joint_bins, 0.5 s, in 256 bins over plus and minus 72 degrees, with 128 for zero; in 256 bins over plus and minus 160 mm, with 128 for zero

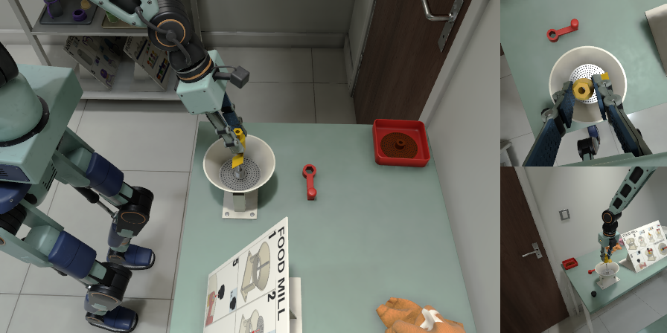R joints 31 15 37 125 -24 25 23, 499 13 206, 34 0 -94, 1 -100 1, 29. Torso joints 383. Camera 614 -530 888, -9 57 -82, 99 14 -2

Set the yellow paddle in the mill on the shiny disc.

125 130 125 129 124 125 132 0 128
